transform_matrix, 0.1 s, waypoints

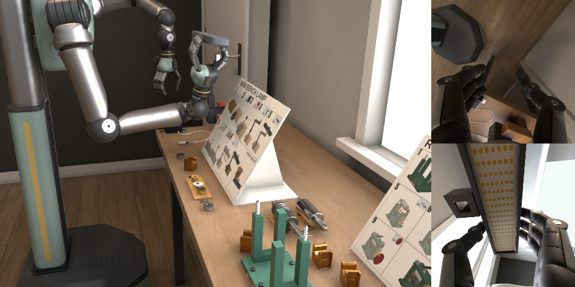R 505 -312 399, 18 -17 97, -98 -1 18, 56, tips 0 -38 145, 23 35 146, 0 35 146, -23 36 147. L 432 227 132, 0 1 -100, 86 50 0, 61, tips 0 40 145, 23 -38 146, 0 -38 146, -23 -38 146. Base. Camera 195 -1631 557, 22 91 -35, 97 -24 0
right matrix: 0.025 -0.984 0.178 0.505 0.986 -0.005 -0.167 -0.312 0.165 0.179 0.970 0.399; gripper: 0.056; thumb: 0.000 -0.038 0.145; index: 0.023 0.035 0.146; middle: 0.000 0.035 0.146; ring: -0.023 0.036 0.147
left matrix: -0.504 0.864 -0.002 0.432 0.864 0.504 0.011 0.227 0.010 0.004 -1.000 0.132; gripper: 0.061; thumb: 0.000 0.040 0.145; index: 0.023 -0.038 0.146; middle: 0.000 -0.038 0.146; ring: -0.023 -0.038 0.146
base: 0.000 0.000 0.000

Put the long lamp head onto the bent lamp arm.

right matrix: 0.024 -0.984 0.176 0.504 0.985 -0.007 -0.171 -0.307 0.169 0.178 0.969 0.403; gripper: 0.041; thumb: 0.000 -0.010 0.138; index: 0.023 0.019 0.142; middle: 0.000 0.019 0.143; ring: -0.023 0.020 0.145
left matrix: -0.497 0.868 0.004 0.432 0.868 0.497 0.003 0.233 0.001 0.005 -1.000 0.131; index: 0.023 -0.039 0.146; middle: 0.000 -0.039 0.146; ring: -0.023 -0.039 0.146
base: 0.002 0.050 -0.001
